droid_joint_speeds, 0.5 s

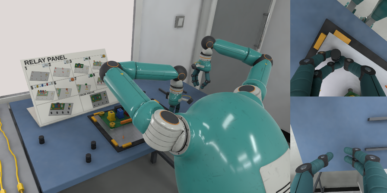R joints 107 98 -52 120 112 -102 53, 415 -311 117, 0 1 -100, 100 -1 0, 24, tips 0 -21 145, 12 20 146, -12 20 146. L joints 130 36 -77 119 102 -85 52, 330 -45 27, 1 -1 -100, -51 86 -1, 0, tips 0 8 142, 12 -19 148, -12 4 140. Torso joints 351. Base. Camera -335 650 623, 70 -55 -46, -58 -81 8

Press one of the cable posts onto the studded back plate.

[0.00, 0.00, 0.00, 0.00, 0.00, 0.00, 0.00, 0.81, 0.000, 0.000, 0.000, 0.000, 0.000, 0.000, 0.000, 0.000, 0.000, 0.01, 0.01, 0.02, 0.00, 0.02, -0.01, 0.00, 1.00, 0.000, 0.003, 0.000, 0.000, 0.003, 0.000, 0.000, 0.000, 0.000, 0.000, 0.000, 0.000, 0.000]
